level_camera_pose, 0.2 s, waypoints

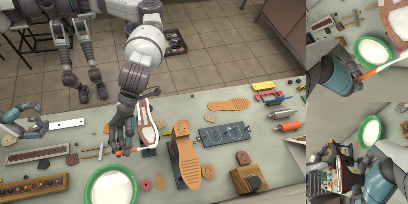R -370 610 299, 87 1 50, 40 59 -70, 16, tips 24 33 133, 26 84 136, 9 54 93. L -77 625 175, 13 37 -92, 68 -71 -19, 4, tips 21 -46 154, 30 -69 154, 6 -71 155. Base. Camera 909, 3 86 51, 100 -3 0
R407652325587501550540559430016t500500500i500500500m500500500 L481656294513537408568429481004t500500500i500500500m500500500 B500500500

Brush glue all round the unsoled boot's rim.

Rt501500500m500500499 L479656294513536408568429482000t502477491i500514495m501510495
